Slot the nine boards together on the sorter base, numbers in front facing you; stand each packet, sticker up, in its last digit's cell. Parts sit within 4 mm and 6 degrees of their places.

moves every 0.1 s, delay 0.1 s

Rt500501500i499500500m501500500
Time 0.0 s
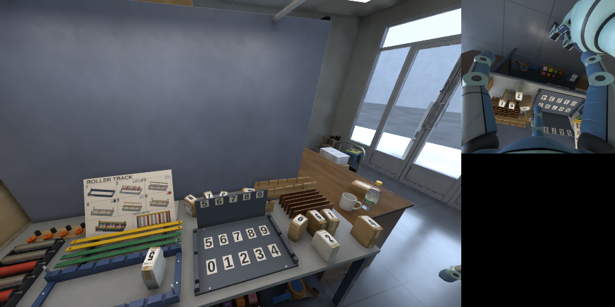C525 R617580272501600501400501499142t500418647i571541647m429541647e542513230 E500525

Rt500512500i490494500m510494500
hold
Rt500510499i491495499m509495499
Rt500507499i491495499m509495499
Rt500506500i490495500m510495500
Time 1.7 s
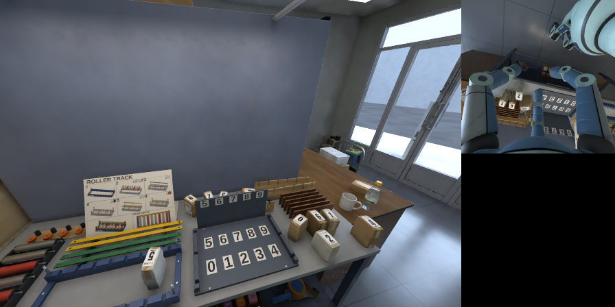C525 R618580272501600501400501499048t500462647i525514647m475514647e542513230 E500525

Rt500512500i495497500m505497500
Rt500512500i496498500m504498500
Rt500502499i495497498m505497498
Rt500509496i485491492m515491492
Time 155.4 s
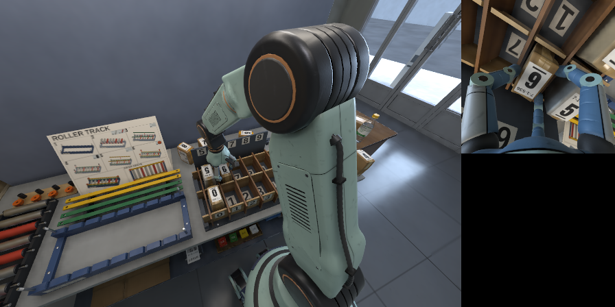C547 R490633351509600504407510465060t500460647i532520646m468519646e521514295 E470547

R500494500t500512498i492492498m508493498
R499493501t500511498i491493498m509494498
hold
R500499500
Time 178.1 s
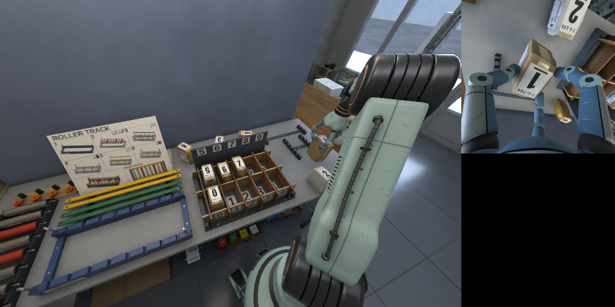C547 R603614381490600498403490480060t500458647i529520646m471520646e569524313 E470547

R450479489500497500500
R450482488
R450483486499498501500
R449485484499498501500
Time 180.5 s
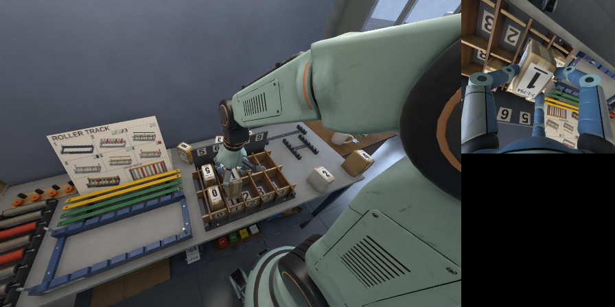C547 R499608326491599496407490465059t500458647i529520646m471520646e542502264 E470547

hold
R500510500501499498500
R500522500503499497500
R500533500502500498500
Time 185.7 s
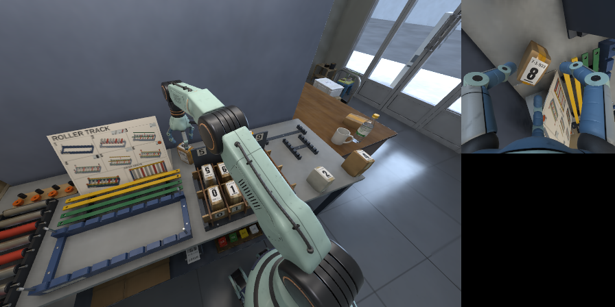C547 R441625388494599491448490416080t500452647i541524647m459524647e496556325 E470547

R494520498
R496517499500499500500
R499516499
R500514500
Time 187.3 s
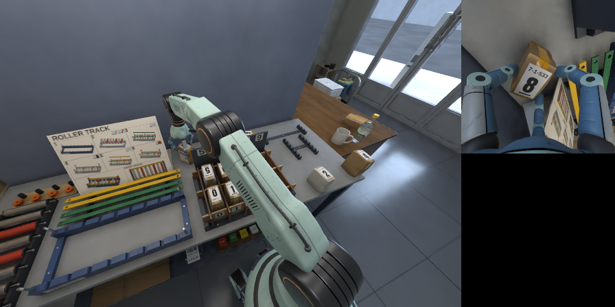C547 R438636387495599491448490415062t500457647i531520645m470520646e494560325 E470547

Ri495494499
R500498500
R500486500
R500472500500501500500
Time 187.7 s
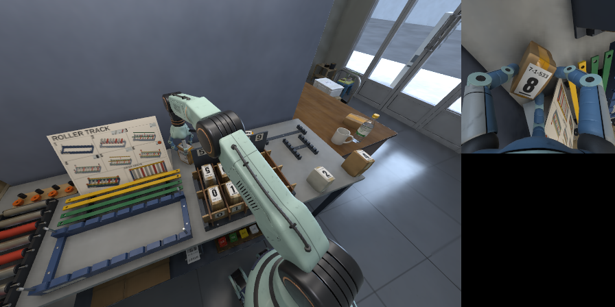C547 R438635387495599491448489415061t500457647i530520646m470520646e494560325 E470547

R502459500500502500500
R505450499500504500500
R509446498500506500500
R512447496500508499500
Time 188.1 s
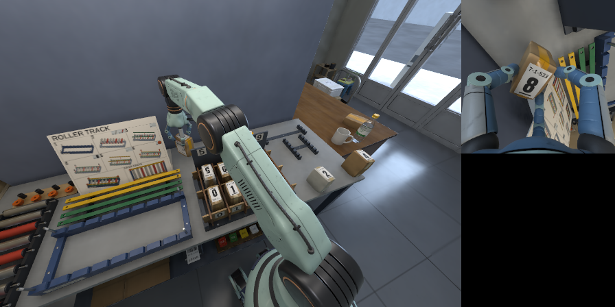C547 R440617387494599492444490418061t500457647i530520646m470520646e496555324 E470547

R517449495500508499500
R523452494500508500500i496493498m505492498
R530455491500508500500
R535460489500508500500
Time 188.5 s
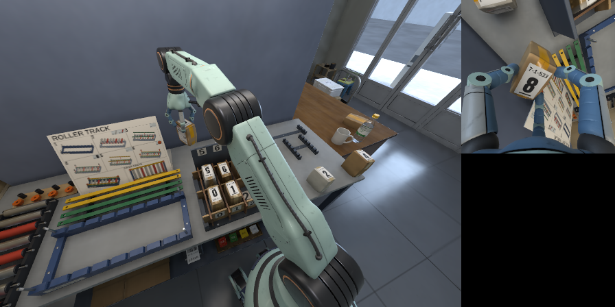C547 R448595385493600493435490425061t500457647i530520646m470520646e501544320 E470547

R540465488500508500500
R545472487499508499500
R548479486499508499500
R549485485500508500500
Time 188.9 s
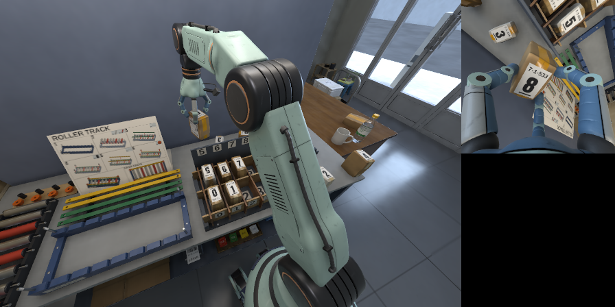C547 R467581380492599493426490434061t500457647i530520645m470520646e514527311 E470547

R552490484500508500500
R552495484499508499500
R551499485499508499500
R552503485500508499500
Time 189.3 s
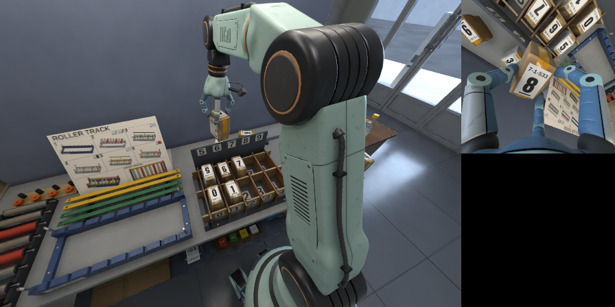C547 R489578373491599494418489444061t500457647i530520645m470520646e526514299 E470547

R550510485500508499500
R549517485500508499500
R543525487499508499500i497493499m505492498
R538534488499508500500
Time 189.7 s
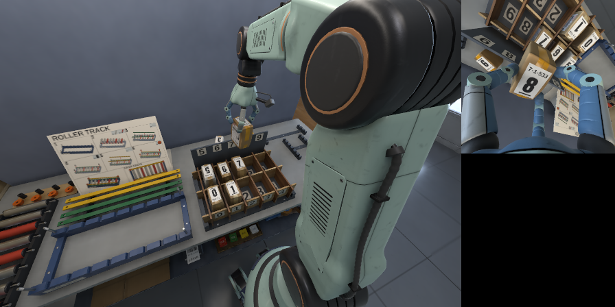C547 R511584367491599495412490454061t500457647i530520645m470520646e535508288 E470547

R528542491500507500500
R520547494500506499500
R511542497500504499500
R504532499500502499500
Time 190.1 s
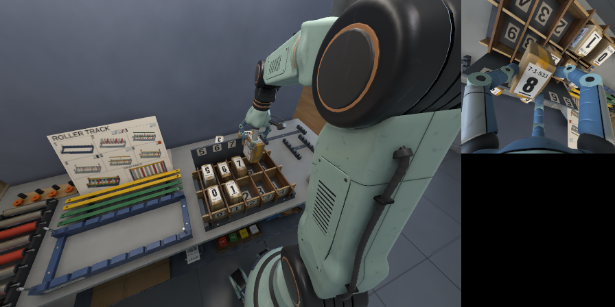C547 R523604364490599496407489464061t500457647i531519646m470520646e538508288 E470547

R501518499
hold
hold
R500499500
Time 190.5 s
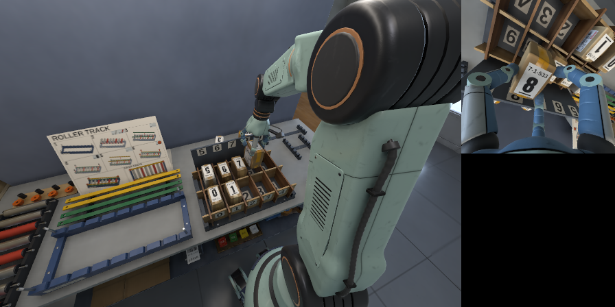C547 R523609364490599496407490464061t500457647i531519646m470520646e537508289 E470547

R500501500
R499510500502501497500m504491499
R498520500503501494500
R498531500502501496500
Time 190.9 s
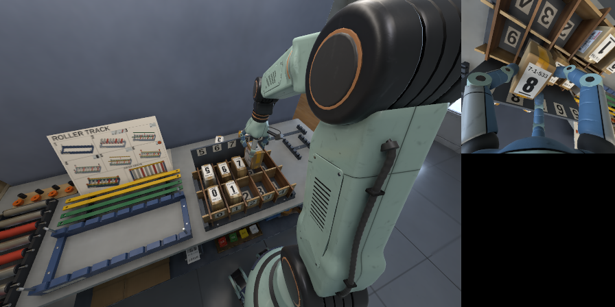C547 R523612364493600498407493465061t500457647i531519646m470520646e537509290 E470547

R500538500
R501538500
R500532500
R500523500
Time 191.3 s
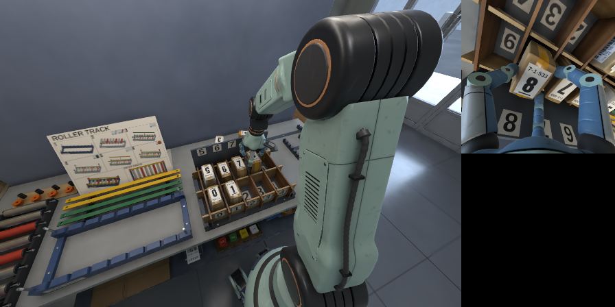C547 R523628364496600499406495466061t500456647i530519646m470519646e535512296 E470547

R500515499
R500508499
hold
hold
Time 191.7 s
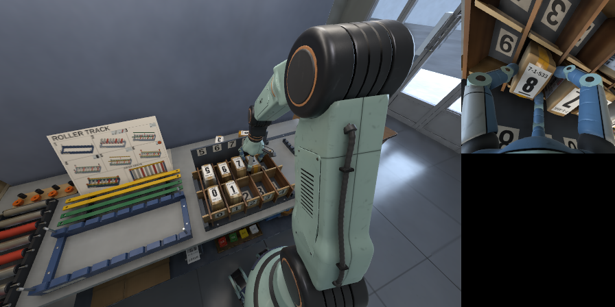C547 R523634364495600499406495466061t500456647i530519646m470519646e534514301 E470547

Rt500509498i498495499m503494498
Rt500503500i499498500m501498500
Rt500499500i501501500m499501500
Rt500497500i503502500m497502500
Rt500495500i505502500m495502500
Rt500493500i511505501m488505500
Rt500496499i509504500m491503500
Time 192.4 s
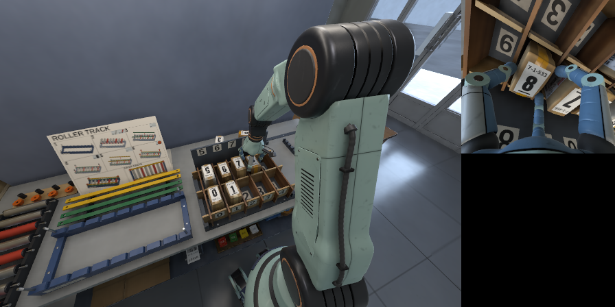C547 R523634364495600499406495466070t500452647i534521646m466522646e534514301 E470547

Rt500501499i506502500
Rt500503500
hold
hold
R500486501
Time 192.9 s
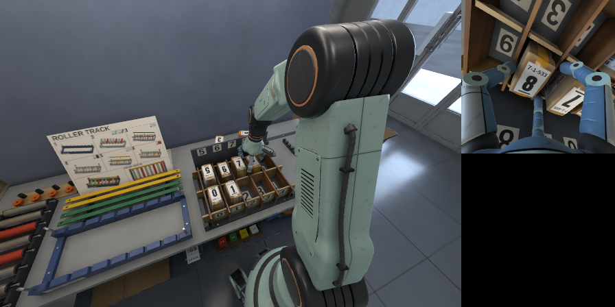C547 R523634364496600499406495466081t500451647i541524646m459524646e534514301 E470547

R500472501500501499500
R500462502501507499500
R500459504501513500500
R500464506500517500500
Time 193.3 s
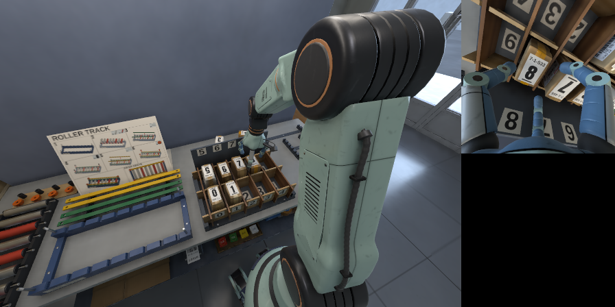C547 R523623364496600500405496470080t500451647i541524646m459524646e535511295 E470547

R500470508500519499500
R500474511500519499500
R499476513500519500500
R499478517500519500500
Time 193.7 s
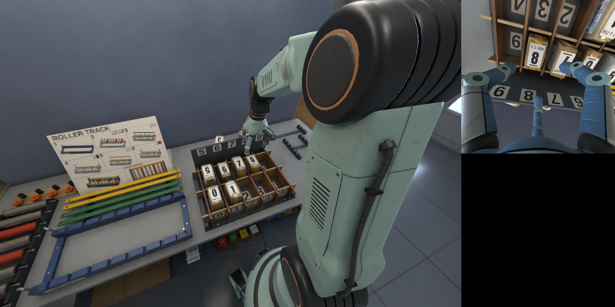C547 R523609368497600501400497497080t500451647i542524646m459524646e536509290 E470547

R500481520501519500500
R500485523501519500500
R499488525501519500500
R499492527501519500500
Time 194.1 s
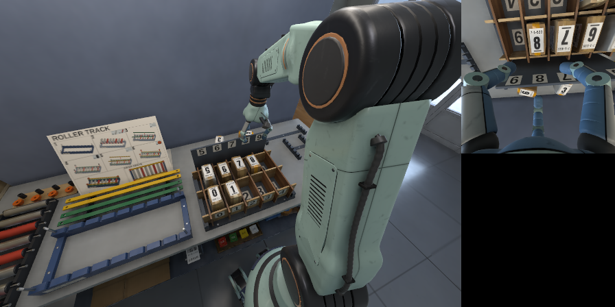C547 R522600376497600503404497526080t500451647i542524646m459524646e536510293 E470547

R500495528501519500500
R500499528501519500500
R500501529501519500500
R500503528501519501500
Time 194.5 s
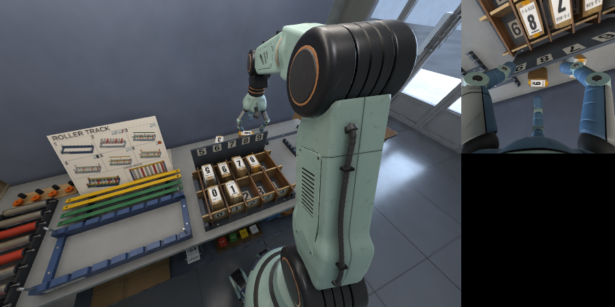C547 R522597388498600504415496553080t500451647i542524646m458524646e535515302 E470547

R499504528501519501500
R499506528501519501500
R499508527501519500500
R500510526502520500500
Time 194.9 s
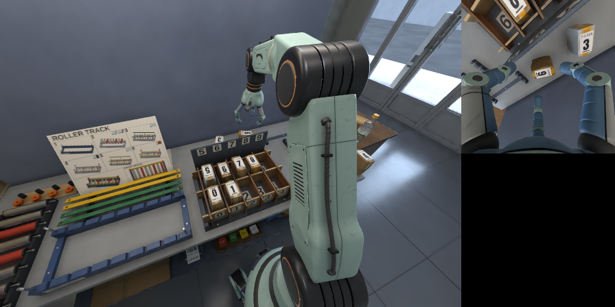C547 R522599400498600506434495575080t500451647i542524646m458524646e534522313 E470547

R500512525502519501500
R500515523502519501500
R500518522502519501500
R499521520502519501500
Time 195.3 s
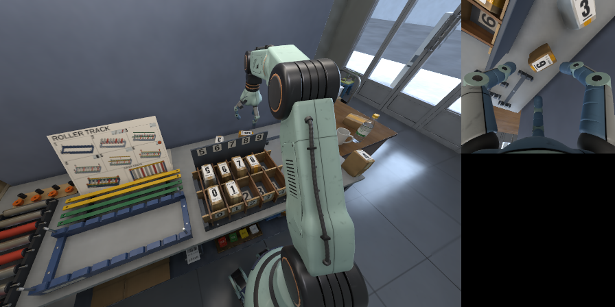C547 R521605413500600508463493592080t500451647i541524646m458524646e533532324 E470547

R499523517501519501500
R500526513501518501500
R500529510502518501500
R500530506502514501500
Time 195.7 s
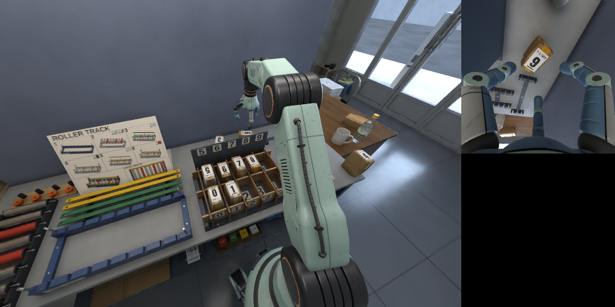C547 R521614419500600509487491599080t500451647i542524646m458524646e533538329 E470547

R500528503501508501500
R500519502
R500506501500501500500
hold
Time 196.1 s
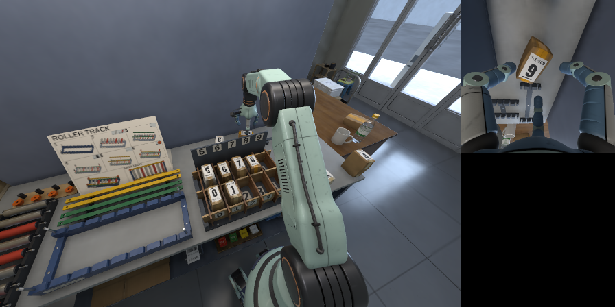C547 R521626421500599510502490599080t500451647i542524646m458524646e532542332 E470547

hold
R501508500
R501516500501500500500
R501519500
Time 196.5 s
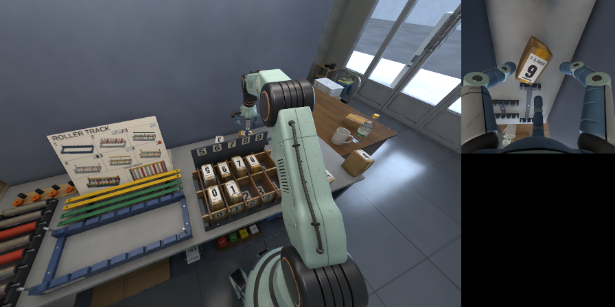C547 R521627421500599510502490599080t500451647i542524646m458524646e532543332 E470547

R500517500
R500515500
R500513500
R500508500
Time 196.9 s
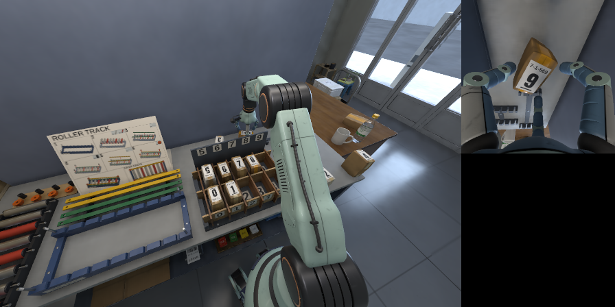C547 R521635422500599511502489599080t500451647i542524646m458524646e532545334 E470547

hold
hold
Rt500506500i495497501m505497501
Rt500512500i490494501m510494501
Rt500512500i490494500m510494500
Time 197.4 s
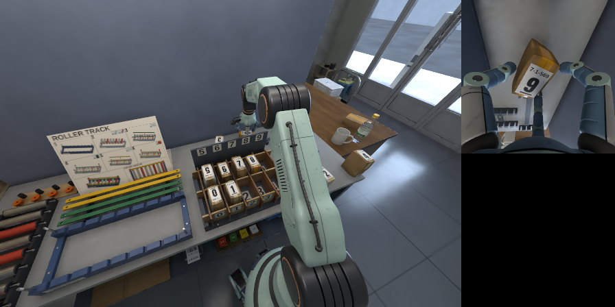C547 R521637422500599511502489599079t500453647i541523646m459524647e532545334 E470547

Rt500512500i489494500m511494500
Rt500503499i498498499m502497499
Rt500506498i495495498m505494498
Rt500509496i492492496m508492496
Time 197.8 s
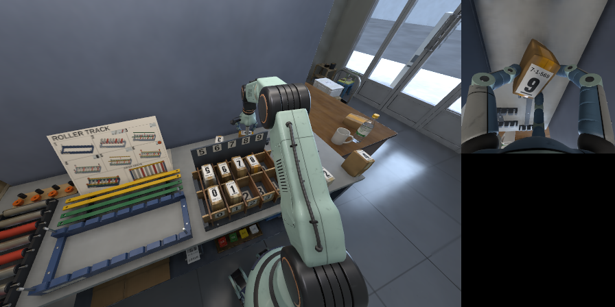C547 R521637422500599511502489599063t500460648i533521647m467521648e532545334 E470547

Rt500509497i491493497m509493497
R500498500t500512497i490493497m511493497
R500487500t500512498
R500474500500498500500
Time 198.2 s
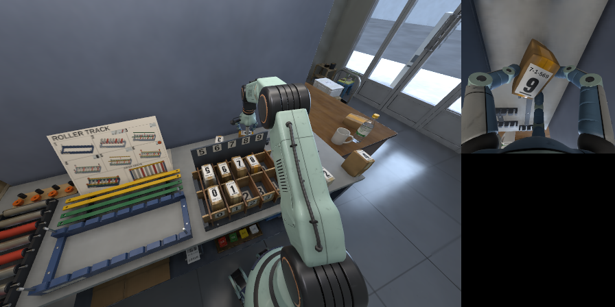C547 R521636422500599511502489599059t500459646i529519645m470520646e532545334 E470547

R500463499500492500500i494493499m506492498
R501457499499487499500
R501459498499484499500
R501464498499482499500
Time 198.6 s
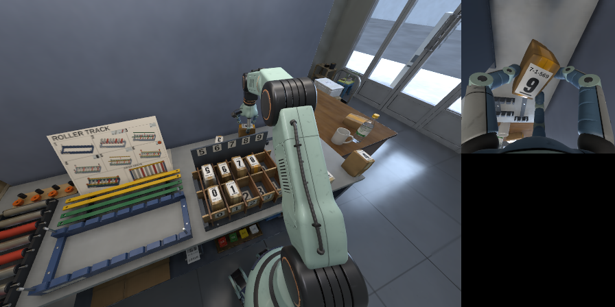C547 R521622421500599511491489599057t500459647i528519646m472520646e533541331 E470547

R501467496498482499500i495492498m504491498
R502467495498482500500
R502467494499482500500
R503468492499482500500i494494498m507494498
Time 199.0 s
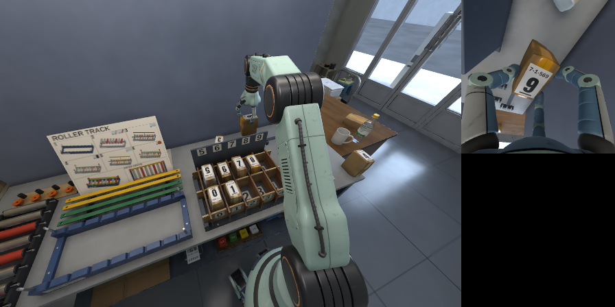C547 R522607419498600509465491593057t500459647i528519646m472519646e534537328 E470547

R504469490498482500500
R504469489498482500500
R505470487499482500500
R506472484499482500500
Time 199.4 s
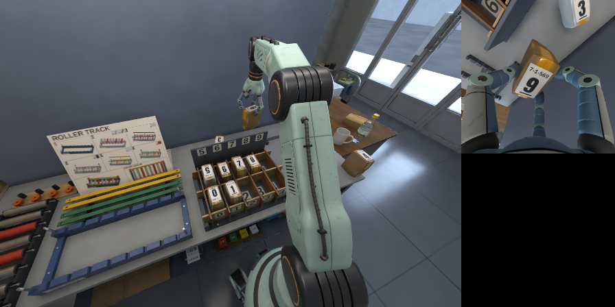C547 R524593415497600506440493580056t500459647i528519646m472520646e535533325 E470547

R507475480499482500500
R508477477499482500500
R509482474499483500500
R510486472499482500500
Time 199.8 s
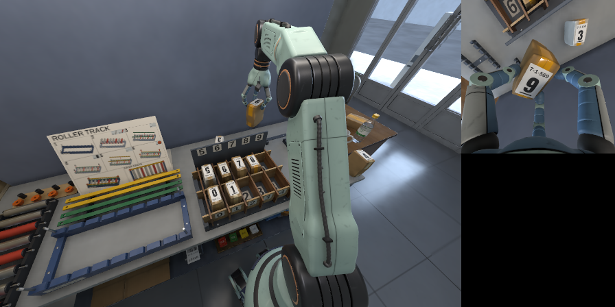C547 R527581406495600504420494560056t500460647i528519646m473520646e537526318 E470547

R511491470499482501500
R511495470499482501500i494493498m505492498
R511499469499482501500
R510503469500482501500
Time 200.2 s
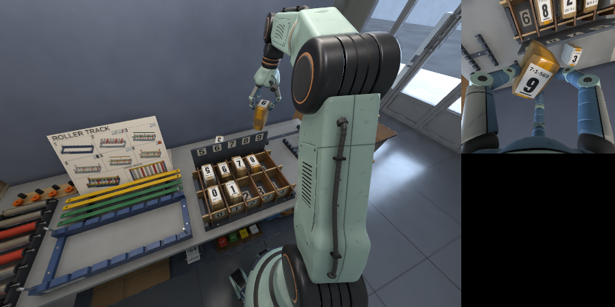C547 R532577394494600502407493537056t500460647i528519646m473520646e539517306 E470547

R510508470500482501500
R510513472499482500500
R509518475499482500500
R508522478500482501500
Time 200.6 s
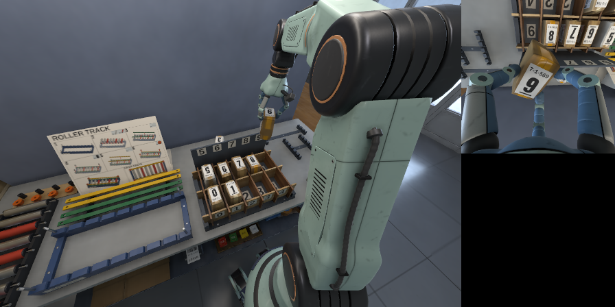C547 R537582379492600500400492506056t500459647i527519646m472519646e541510293 E470547

R506526483500482502500
R504530487500482501500
R503534490500482501500
R503536492500484501500
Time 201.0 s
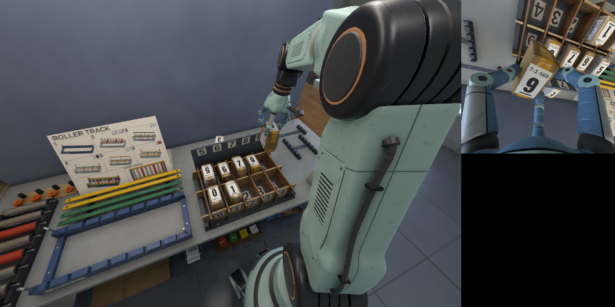C547 R539593373491600498402490482056t500459647i527519646m472519646e541509291 E470547

R502535495500489501500
R501530497500494501500
R500516499
hold
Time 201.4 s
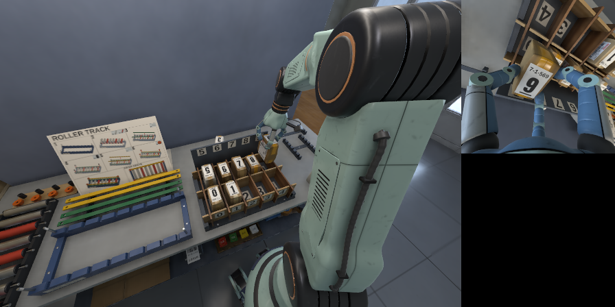C547 R540608370489599496407489465056t500459647i527519646m472519646e541510294 E470547

hold
hold
R500510500502500496500
R500522500503500494500
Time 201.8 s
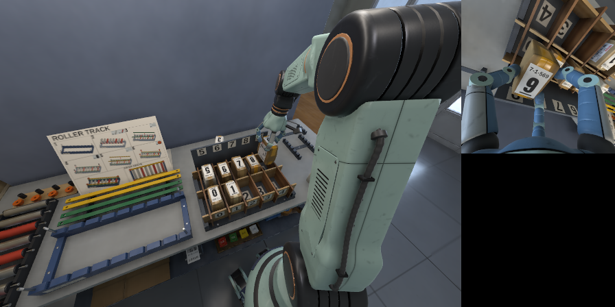C547 R540609370490599497407490465056t500459647i527519646m472519646e541510295 E470547

R500533500502500496500
R500538500
R500538500500500499500
R500532499
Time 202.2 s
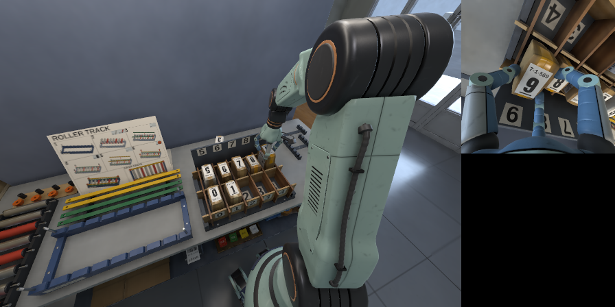C547 R540624370495600499407495464056t500459647i527519646m472519646e541513299 E470547

R500524499
R500515500
R500507500
R500502500
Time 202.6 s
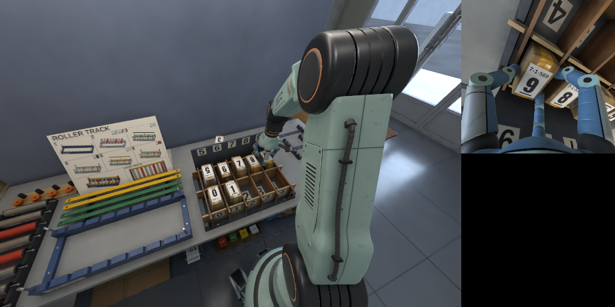C547 R540634371496600499407496464056t500459647i527519646m472519646e540516305 E470547

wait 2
R500500500t500510498i496494498m504494498
Rt500505499i502498500m498497500
Rt500499500i508501501m492501501
Rt500496500i510503501m490502501
Ri511502501m489503501
Ri508502500m492502500
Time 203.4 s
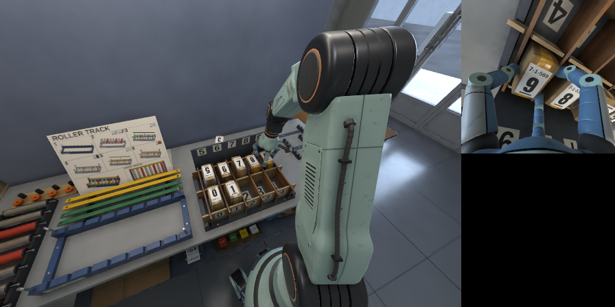C547 R540634371496600499407496464065t500457647i533521647m467521646e540516305 E470547

Ri503501500m497501500
Rm501500500
Ri499500500
Rm501500500
hold
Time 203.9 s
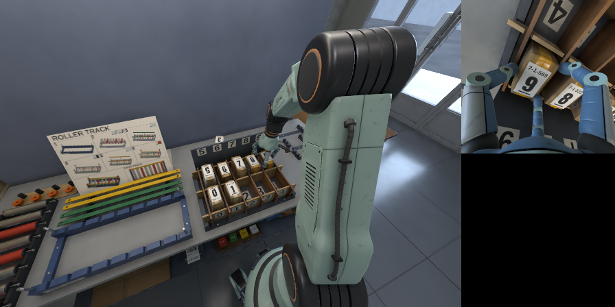C547 R540634371496600499407496464074t500455647i539523647m461522647e540516305 E470547

hold
R500487500t500497500i502501500m497502500
R501473500501501499500
R507467498
R514468495500499500500
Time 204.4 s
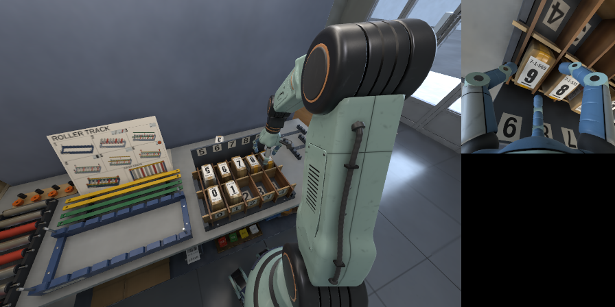C547 R541626370497600500406497465078t500453647i540523647m459524647e540514302 E470547

R526475492
R538483489500499499500
R546492486500498499500
R550500484500498499500
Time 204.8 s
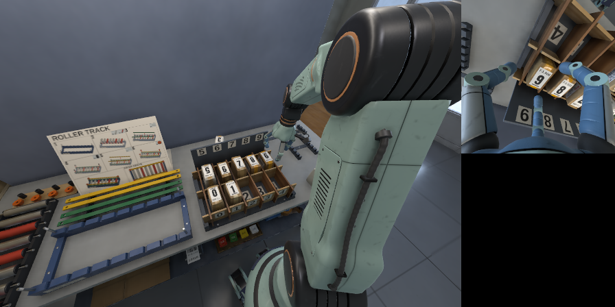C547 R554617367497600500407497463079t500452647i541523647m459524647e543510294 E470547

R551506484500498499500
R551509484500498498500
R550511484500498498500
R550512483500498498500
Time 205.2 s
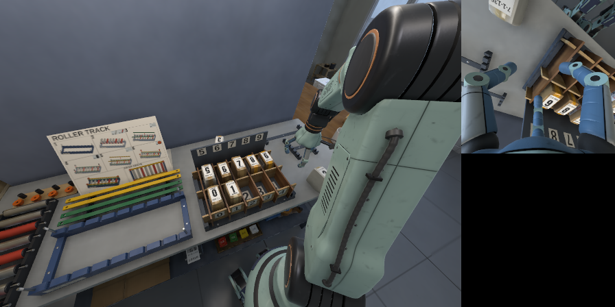C547 R576619360498600500408498460079t500452647i541523647m459524647e549509293 E470547

R550513483499498499500
R547514484499498499500
R539514487
R528512491500499498500
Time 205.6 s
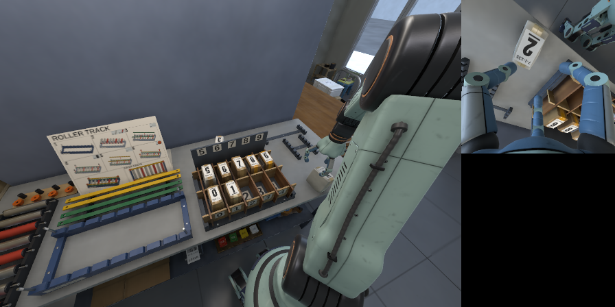C547 R598625353499600500409499458079t500452647i541523647m459524647e557511296 E470547

R514507495
R504503498
hold
hold
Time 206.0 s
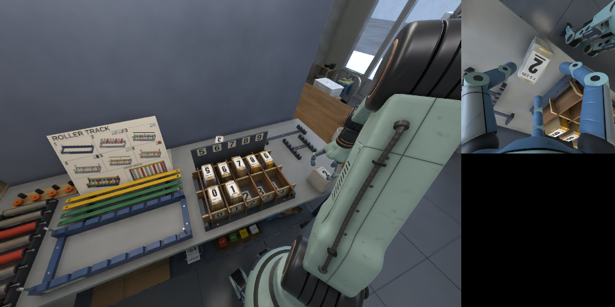C547 R603628351500600500410500457079t500452647i541523647m459524647e561513297 E470547

R500508499
R501515498
R501517498
R501516499
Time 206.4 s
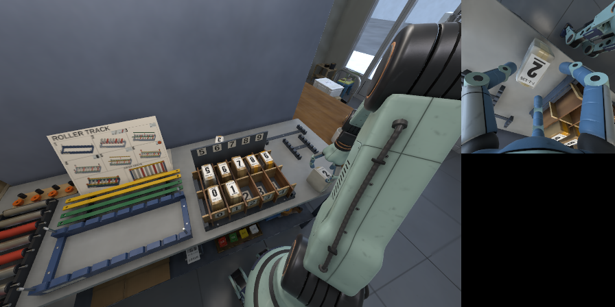C547 R604632351500600500410500457079t500452647i541523647m459524647e562514299 E470547

R501515499
R500513499
R499508500
hold
